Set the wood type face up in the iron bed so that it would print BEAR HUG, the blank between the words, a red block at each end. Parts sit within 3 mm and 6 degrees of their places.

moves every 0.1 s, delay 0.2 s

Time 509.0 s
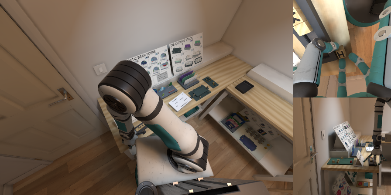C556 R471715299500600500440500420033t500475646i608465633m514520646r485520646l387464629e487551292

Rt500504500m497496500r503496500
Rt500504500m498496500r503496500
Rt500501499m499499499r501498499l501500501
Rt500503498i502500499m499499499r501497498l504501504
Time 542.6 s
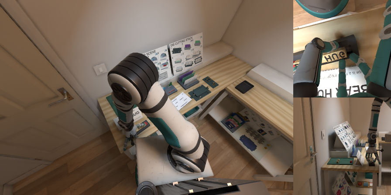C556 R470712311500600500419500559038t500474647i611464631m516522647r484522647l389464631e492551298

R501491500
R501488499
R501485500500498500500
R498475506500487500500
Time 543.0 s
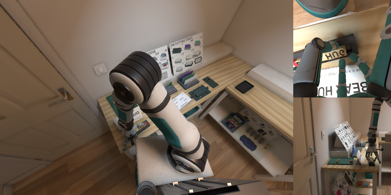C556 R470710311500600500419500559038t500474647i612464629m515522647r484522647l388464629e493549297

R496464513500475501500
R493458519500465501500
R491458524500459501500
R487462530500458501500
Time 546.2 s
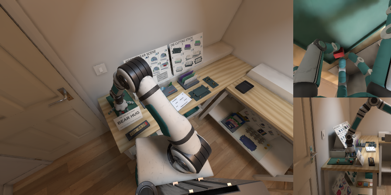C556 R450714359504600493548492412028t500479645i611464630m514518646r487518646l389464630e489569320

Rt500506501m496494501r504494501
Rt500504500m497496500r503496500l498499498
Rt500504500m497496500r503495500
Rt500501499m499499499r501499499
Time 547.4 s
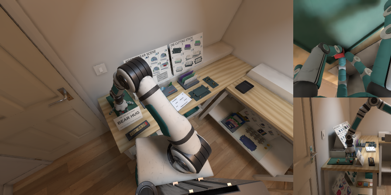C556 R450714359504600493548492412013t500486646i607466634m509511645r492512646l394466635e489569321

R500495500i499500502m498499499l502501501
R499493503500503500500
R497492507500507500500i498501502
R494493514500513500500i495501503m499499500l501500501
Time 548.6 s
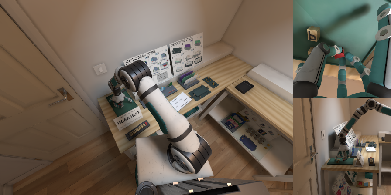C556 R441712376500600492496492400013t500486646i600468639m508511646r491512646l399467639e490577326

R501499499
Rm498498499
R501502499
R501506499
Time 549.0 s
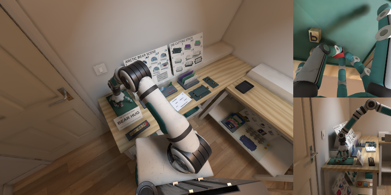C556 R441712377500600492495492400013t500486646i600468639m508511646r491512646l400468639e489577327

R501507499i501500500m499499499l499500500
R501504500i501500499
Rl499500499
hold
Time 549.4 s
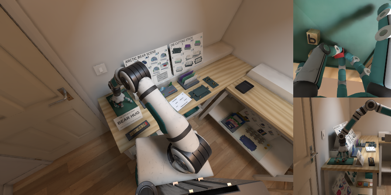C556 R441714377500600492495492400012t500486647i600468639m507511645r491512646l400467639e489579327

R501499499
hold
Rr501498499
Rt500501500m500499500r500499500
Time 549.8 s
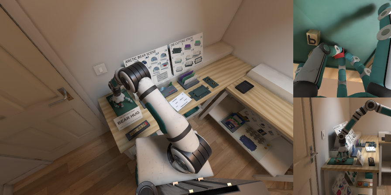C556 R441714377500600492495492400012t500486647i600468639m508511645r491512646l400467638e489579328

Rt500499500m500501500r500501500
hold
Rt500499500m501501500r499501500
Rt500498500m501501500r499501500
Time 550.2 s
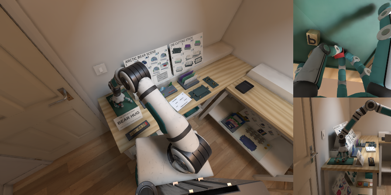C556 R441714377500600492495492400014t500485647i601468638m508511646r491512647l399467638e489579328

Rt500497500m502503500r498502500
Rt500493500i504499498m504506501r496505500l496499498
Rt500490500i508497495m507509501r494508500l493498495
Rt500490500i509497494m507509501r494509500l492497494
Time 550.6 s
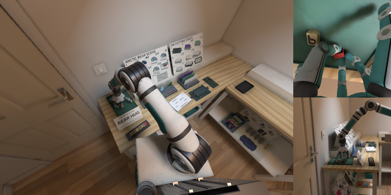C556 R441714377500600492495492400018t500483647i601468638m509513645r490514647l399467638e489579328

Ri507497494l493497494
Ri504498496l494498495
Ri503499497
Ri504499496
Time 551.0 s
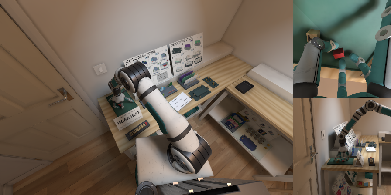C556 R441714377500600492495492400039t500472647i610464632m516522646r484522647l391464632e489579328

R501498499
R501494499
R501489499
R501484499
R501481499501503500500
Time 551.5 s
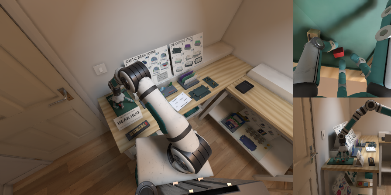C556 R441713377500600492495492400041t500472647i610464632m517523647r483523647l388464630e489579327

R501484499501513500500
R500489499501526500500
R499495499502538500500
R498497499502546499500
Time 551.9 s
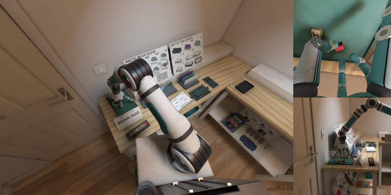C556 R441707377499600493482493402041t500472647i610464632m517523647r483523647l388464630e491574326

R499500498502549499500
R499502497502549498500
R499502498501548498500
R499503499501547498500
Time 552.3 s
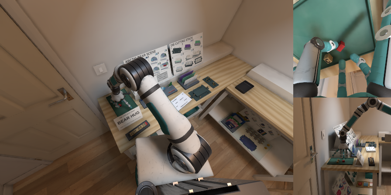C556 R440707376497600498424496435041t500472647i610464632m517523647r483523647l388464630e491572324

R499503499501543498500
R499503498500536498500
R500501499500522499500
hold
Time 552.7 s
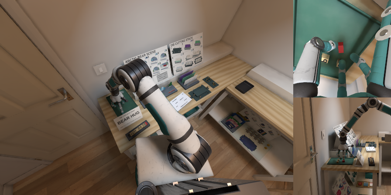C556 R439708376499600500400499495041t500472647i610464632m517523647r483523647l388464630e489573323

hold
R500506499500503500500t500501500i502499498m499499500r501499500
R499513499500505500500t500505500m497497500r503496500
R500513499500504500500t500508500m495494500r505493500
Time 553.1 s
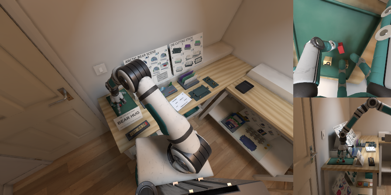C556 R439709376500600500400500508041t500472647i610464632m517523647r483523647l388464630e489573323

R500507499t500511500m494492500r506491500
R501502499t500511500m493490500r507491500
R501500499t500502499m499498499r501498499
Rt500503497i499500500m499498498r502497497l503501503
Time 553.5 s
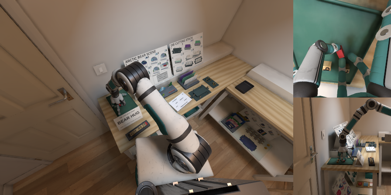C556 R439714376500600500401500513025t500481647i611464631m512517647r488517647l388464630e487577325

Ri498501502r501496496l506502505
Rt500507498i497501503m498497499r503493498
Rt500506499l506502505
Ri498501501l506502505
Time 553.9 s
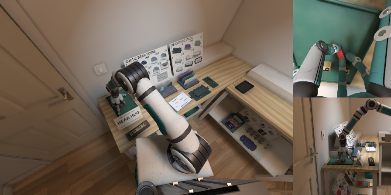C556 R439714376500600500401500513021t500482646i608465634m510514645r489517646l391465633e487577325

R501498499l506502504
R501494499i498501501l504501503
R501488499i495501503
R501482499i495502504r504493496l501500501
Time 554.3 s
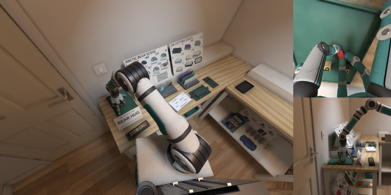C556 R439713376500600500401500513019t500483647i605466636m508511645r489517648l398467638e487577325

R501476499500501500500
R502468495500508500500
R502460490500515500500
R504455482500520500500
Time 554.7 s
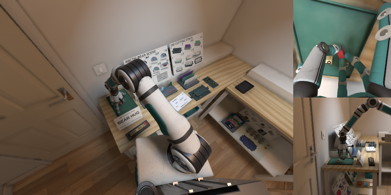C556 R439705376500600500401500515018t500483647i601468639m508511645r489517648l400467639e489573323

R508456473500522500500
R513461463500522500500
R518468455499519500500
R521477448499515500500r502492497l500500499
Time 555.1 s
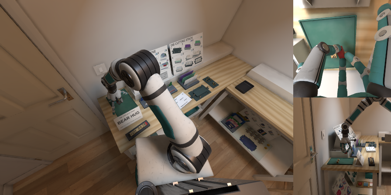C556 R441687367500600501410499543018t500483647i600468639m508511645r489517648l400467639e494559314

R524486443499511500500
R525498441500507500500
R525508441t500504498l500500501
R524520444499500499500
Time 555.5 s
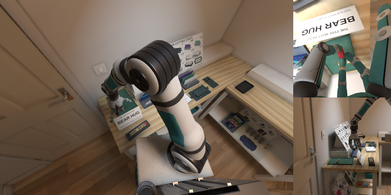C556 R449679345499600501421499561018t500483647i600468639m508511645r488517648l400468639e503544300

R523529447499498499500
R521536452499496500500r504493496l498499498
R518539458499495500500l495499496
R515538467499495500500
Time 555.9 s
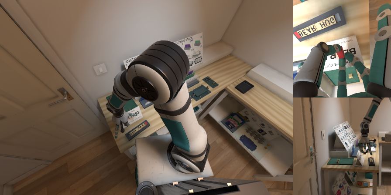C556 R459689321500600501420500561019t500482647i600468639m508511645r488516648l400467640e505540292

R512535475500495500500r503493497l500500499
R507526486
R503517495l504501503
R501508500
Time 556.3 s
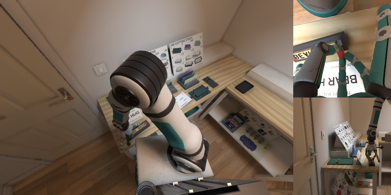C556 R464705308501600501416500555018t500482647i600468639m508511645r489516648l397467637e496546292

hold
hold
hold
R503501501500502501500
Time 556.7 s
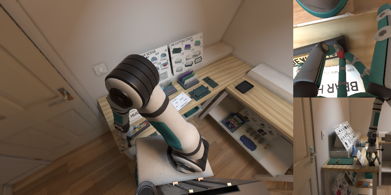C556 R465709308500600500416500555018t500482647i600468639m508511645r489516648l399467639e492549294

R504503502500504501500
R504505501500503500500
R502505500
R501506500
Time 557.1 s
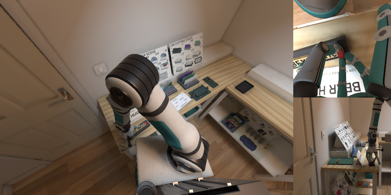C556 R465710309499600500418499558018t500482647i600468639m508511645r489516648l400467639e492549294

R501505500r502492496
R501503500
hold
hold
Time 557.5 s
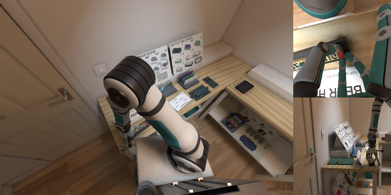C556 R466712309500600501418500558018t500482647i600468639m508511645r489516648l399467639e490551296

hold
R501500499t500503499r501496499l501500500
Rt500501500r500500501l500501500
Rt500499500m500501500r500501500l500500501
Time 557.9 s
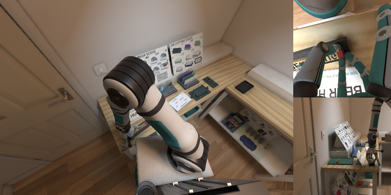C556 R466712309500600501418500558019t500482647i600468639m508511645r488516647l399467639e489551296

Rm501501500r500500499l501500501
Rt500499499m501502500r499501499l501500501
Rt500499499m502502500
Rt500494499i501500499m503504500r497504499l501500500
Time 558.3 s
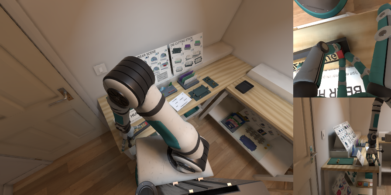C556 R466712309500600501418500558021t500481648i600468639m508512645r488517648l398467638e489551296

Rt500492500i506498495m506508501r496506500l495498496
Rt500490500i509497493m508511502r494508500l492497494
Ri510496492r496505500l489496491
Ri507497494l493498494
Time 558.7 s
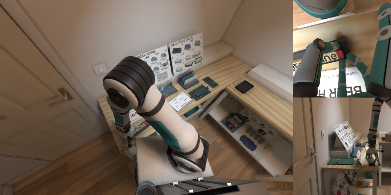C556 R466712309500600501418500558033t500474647i603467637m512517645r485521647l396466637e489551296

Ri505498496
hold
R501498500
R501496500
R501492499
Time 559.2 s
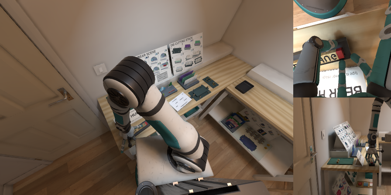C556 R466712309500600500418500558045t500469647i613463629m517524647r482525647l387463629e489551296

R501489499
R501488500
R501488500
R500489500
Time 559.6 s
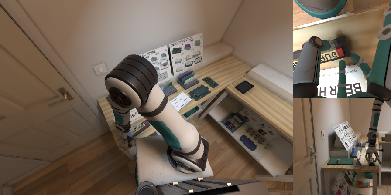C556 R466710308500600500418500558045t500469647i613463629m517524647r482525647l387463629e492549295

R501487503500497500500
R502480510500491500500
R502474516500485500500
R503471520500481500500
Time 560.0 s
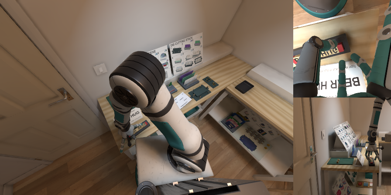C556 R466705309500600500417500556045t500469647i613463629m518524647r482525647l387463629e496546293

R503472520500481500500
R502474519500483500500
R502482513500487500500
R501491506
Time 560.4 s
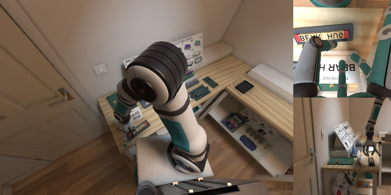C556 R466693317499600500406499534045t500469647i613463629m518524647r482525647l387463629e506540291

R501498501
hold
hold
hold
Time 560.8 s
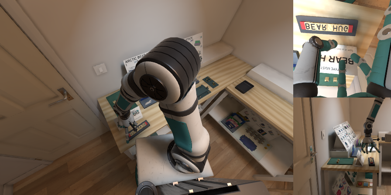C556 R466688321499600500403499523045t500469647i613463629m518524647r482525647l387463629e509538291

hold
hold
hold
hold
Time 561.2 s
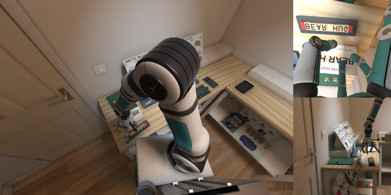C556 R467689320500600500403500523045t500469647i613463629m518524647r482525647l387463629e509538291

hold
hold
hold
hold
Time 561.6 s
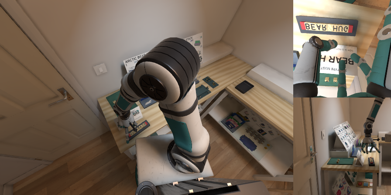C556 R467689320500600500403500523045t500469647i613463629m518524647r482525647l387463629e509538291

done
